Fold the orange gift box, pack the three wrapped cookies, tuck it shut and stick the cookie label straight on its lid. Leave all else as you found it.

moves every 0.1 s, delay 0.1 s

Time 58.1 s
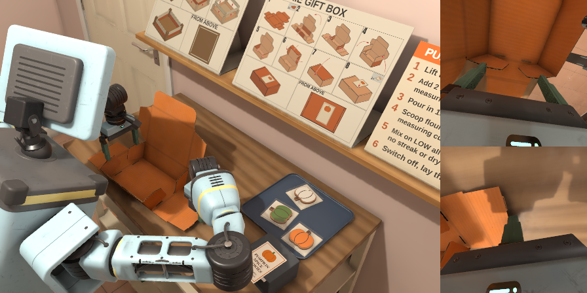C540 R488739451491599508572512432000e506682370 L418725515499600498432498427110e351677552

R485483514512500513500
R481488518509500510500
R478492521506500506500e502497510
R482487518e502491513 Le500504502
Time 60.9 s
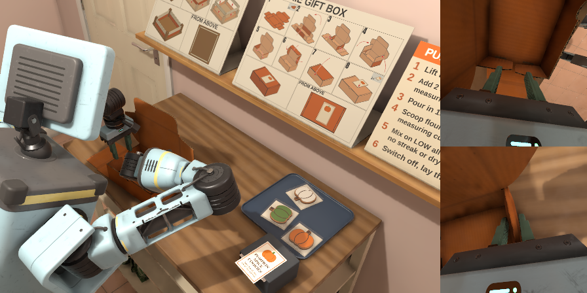C540 R464736483541579545573502432013e501670413 L418728515501600502432502427048e350678553

hold
hold
R505501499498501499497
hold
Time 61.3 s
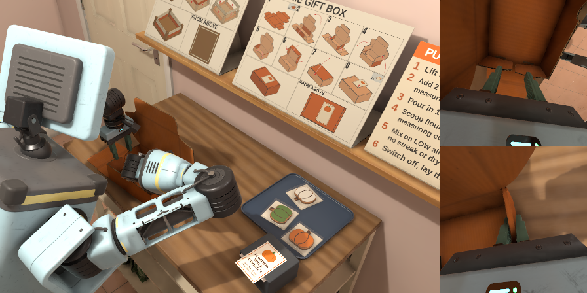C540 R464736482540579546574502432011e501670412 L418728515502600502432502427048e350678553

hold
hold
hold
R504501499
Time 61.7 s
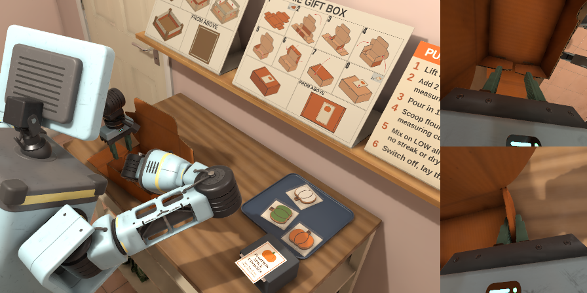C540 R464736482540580545574501433010e501670412 L418728515502600502432502427048e350678553

L501511502
L501509502501500500500
R504502499 L501506502500500501503
R504506499 L501503502499500502500
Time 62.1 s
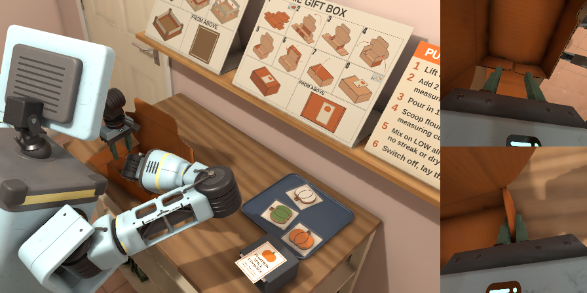C540 R464737482540580545574501432010e501670412 L418728515501600501432501427048e350678553

R504510499 L501501502499500502505
R504513499
R504515499
R504515500
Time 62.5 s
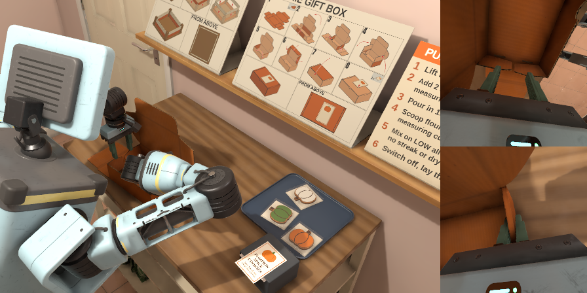C540 R465738482541579546574501432010e501672413 L418728516499600500431500427053e351678553

R503515499
R503516500
R503518500e500507504
R503518500e500506504
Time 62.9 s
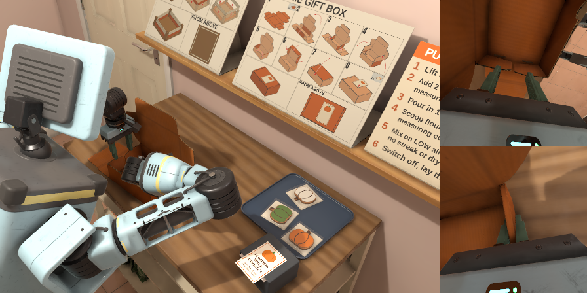C540 R465739482541580545573501432010e501672413 L418728516499600500432500427054e351678553

R504517500 L501502501499500500500e499498500
Le499498500
hold
hold
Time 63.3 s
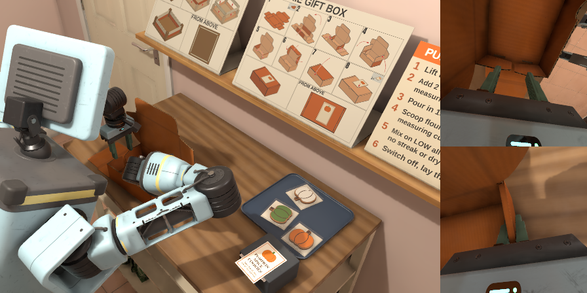C540 R465740482540581544573501432010e501671413 L418728516500600500432500427053e350678553

R504513501 L499493503500499501500
R504511501 L496486506500495500493
L487490515500479500500
R504510501 L476502524500463500484
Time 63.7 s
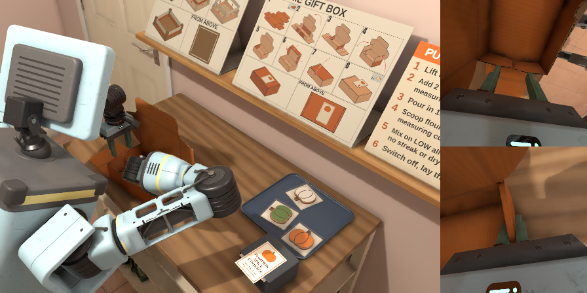C540 R464740482540581543573501432010e501671413 L416724517500600500437500423047e347676553

L470511530500454500500e460503504
L469514531500451500489e456505503
L470515530500450500500e457507501
L470516530500450500489e461507498
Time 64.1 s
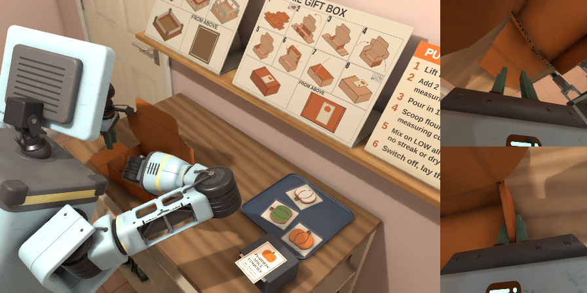C540 R464740482540581543573501432010e501671413 L403728530500600500501500400024e328679555

L470517530500450500500e462507496
L471518529500453500493
L480523520500467500500
L490528511500482500495
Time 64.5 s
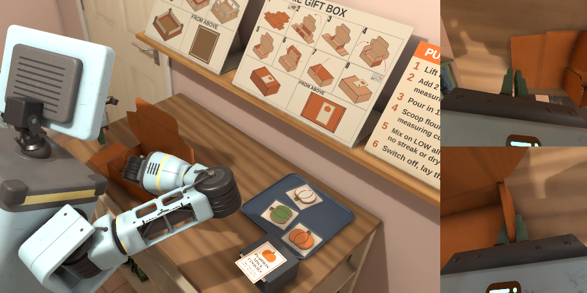C540 R464740482540581543573500432010e501671413 L390737542500600501568500427002e313683553

L497525505500493501500
L500517502
L501508500500500500500
hold
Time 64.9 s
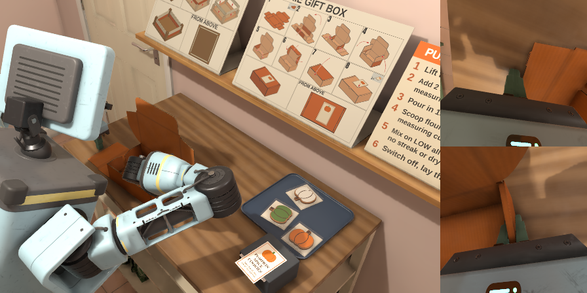C540 R464740482540581543573501432010e501671413 L389744544500600501573501431000e312686553

hold
L504503498
L507502496500499500500
L509501494
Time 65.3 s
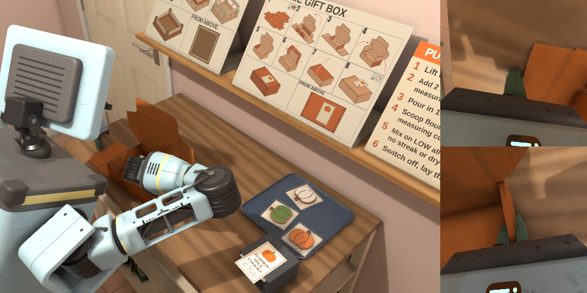C540 R464740482540581543573500432010e501671413 L389744543500600501573501432000e313686553

L509500494499499500500
L506500497
L503500499
hold
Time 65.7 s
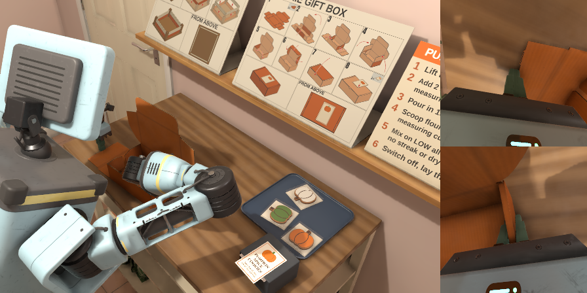C540 R465740482540581543573500432010e501671413 L391744542499600501574501433000e316685554

hold
L503495498498501497500
L505490498496501495500
L507485496492500491500
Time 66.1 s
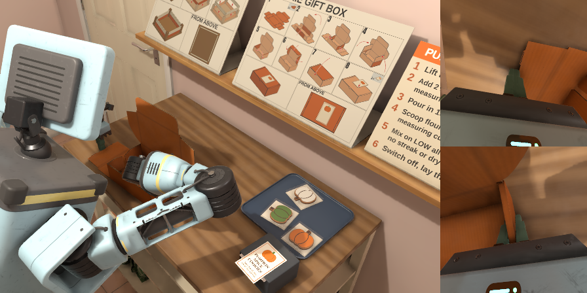C540 R465740482540581543573500432010e501671413 L391742541502600498574497433000e314685553

L509481493489500488500
L513481489488501486500
L516483486488501486500
L520489482490500490500e500499500
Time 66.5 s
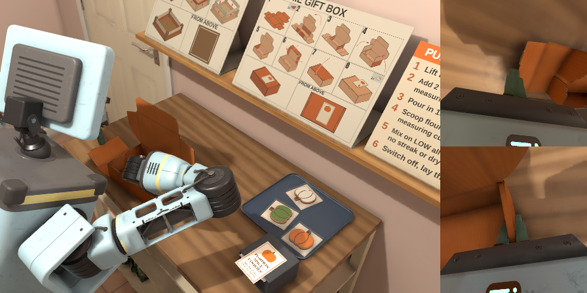C540 R465740482540581543573500432010e501671413 L395734539520596483572474435000e307686551

L523495480494501494500e510497503
L522492481497501497500
L517481487
L515476488
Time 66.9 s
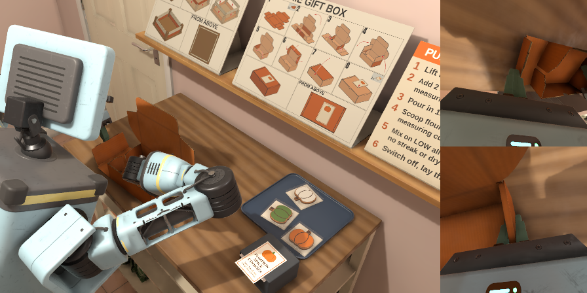C540 R465740482540581543573500432010e501671413 L402728531525594478570467436000e313683553

L517478486
L519482484
L521485483501500500510
L523489482504499500507e527486502
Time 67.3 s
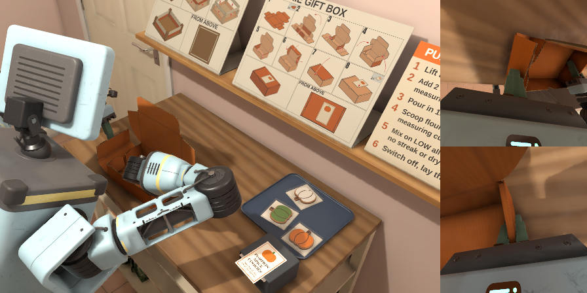C540 R465740482540581543573500432010e501671413 L410720525525594479570467436000e322679554

L525493483507498500515e532483500
L524497486508498501500
L521500491509498500522
L514503499509498498500
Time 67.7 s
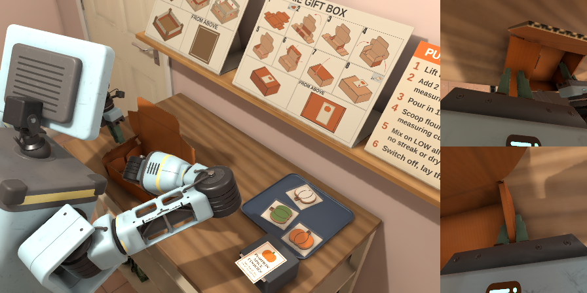C540 R465740482540581543573500432010e501671413 L419717518525596491572475435029e335673554

L507506505509497495518
L506509508511497492500
L509512507514496491522
L514516501517496492500
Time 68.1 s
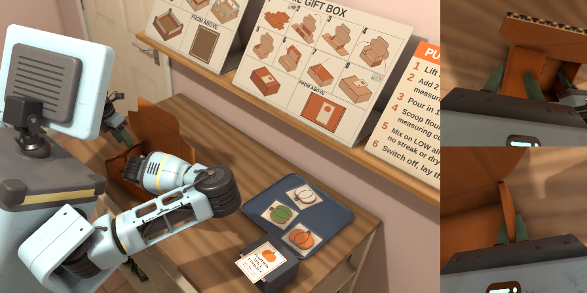C540 R465740482540581543573500432010e501671413 L422721520535593508572479434061e336673554

L517518496519497493509
L513521496520497495500e534497495
L507523498520498496494e531498495
L502523500516499499500
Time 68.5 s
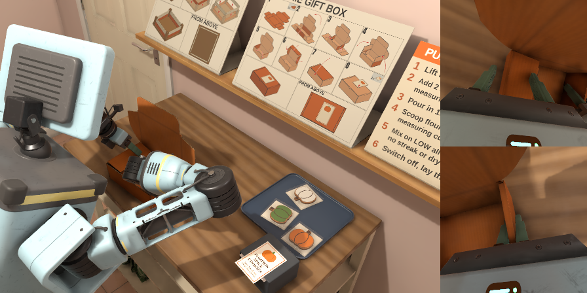C540 R465740482540581543573500432010e501671413 L427729518542583535573491433070e348672552

L500522502511499502474
L498518504506500502500
L495514506503500502460
L494508506501500501464
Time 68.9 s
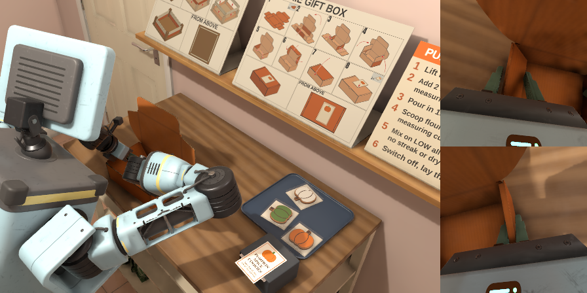C540 R465740482540581543573501432010e501671413 L426736519541580545574500432025e354675551

L495504506
L497502505
hold
hold
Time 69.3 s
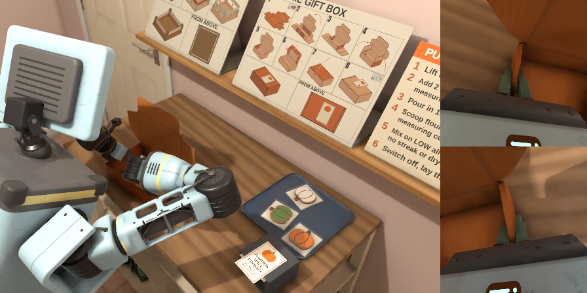C540 R465740482539581543573501432010e501671413 L425737520541579545574500432011e352676552

hold
L500501503500499501497
hold
L500504502500500501500
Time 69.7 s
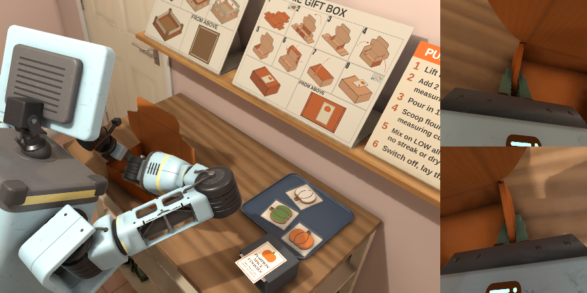C540 R465740482539581543573501432010e501671413 L425737520541580545574500433010e352676552

L500508502
L500511502
L500515502
L500516502
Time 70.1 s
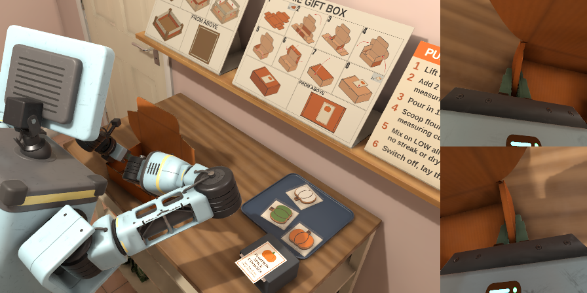C540 R465740482539581543573501432010e501671413 L425738520542579545574500432010e352677552

L500515502
L500516502
L500518502
L501518502e503505500
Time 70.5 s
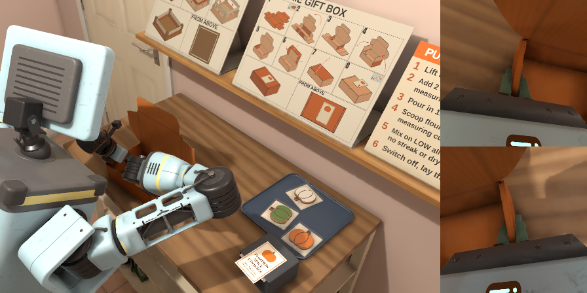C540 R465740482539581543573501432010e501671413 L424740520540580545574500433010e352678552

L501518503e504506499
L501517503
hold
hold
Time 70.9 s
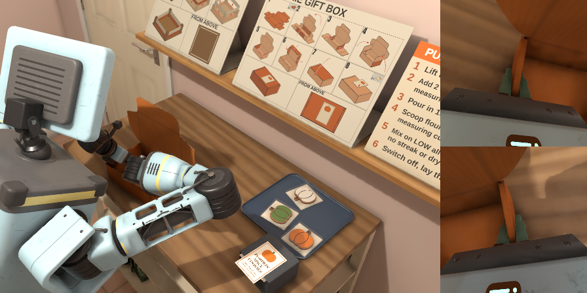C540 R465740482539581543573501432010e501672413 L424740520540581544574500433010e352677552

R504507501 L502513503
R504502501502501498503 L502510503
R504492501 L502509503
R502479500501501499511
R496460496500499503500e498476485
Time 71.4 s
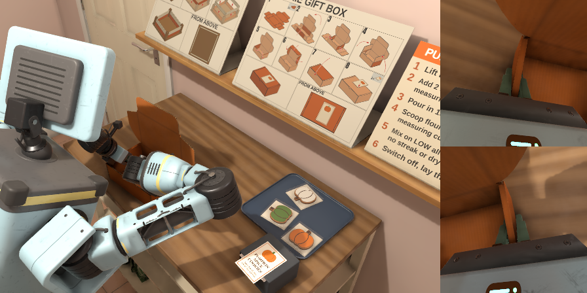C540 R465738482540580544573501432020e501670411 L424740520539581543574500433010e352677552

R491448491497496506510e498467475
R495446490492484502500
R501450492486472496510
R505454494484465492500
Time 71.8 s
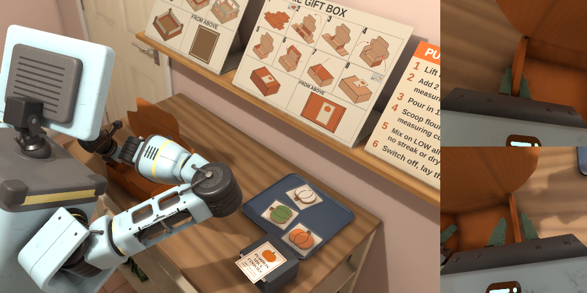C540 R463716478531585542583498444040e500658399 L424740520539581543574500433009e352677552

R507460496483463491500e500495486
R509463498483462489510e504509499
R511464500483460488500e503510507
R513465503484459487509
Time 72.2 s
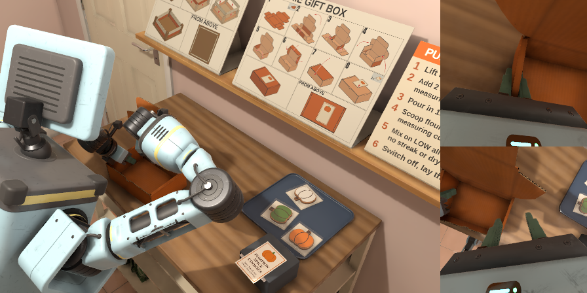C540 R466698476523591535597476499053e501658397 L424740520539581543574500433009e352677552

R516466510485459485500
R519470517486460484507
R525482527490468487500
R528494537496480490500e495500520
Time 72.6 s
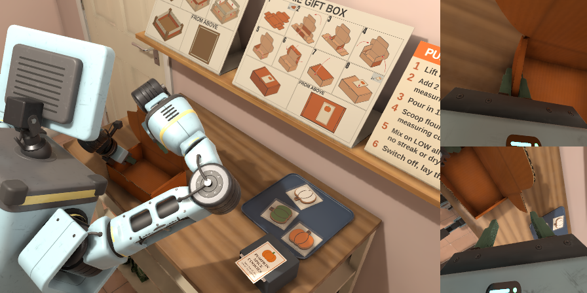C540 R473684481524593528573464558069e499656403 L424740520539581543574500433009e352677552

R510501539499490494500e491497526
R485502536501496497500e486493532
R475502530501499498500
R479501522
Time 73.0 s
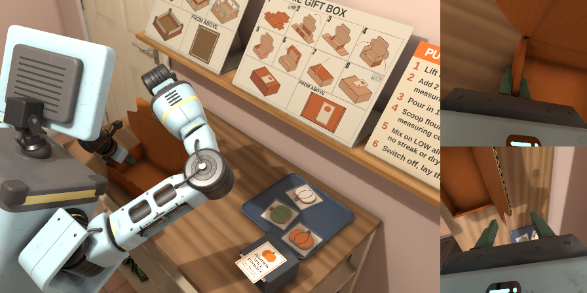C540 R472684497527592530561460568069e494654415 L424740520539581543574500433009e352677552

R488501513
R496501505501500500500
hold
hold
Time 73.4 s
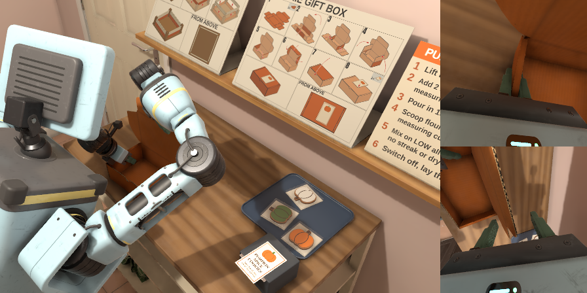C540 R468684500527591530561459568069e492653419 L424740520539581543574500433009e352677552

hold
R500500500500500500490
R499499499
R498498499500500500475
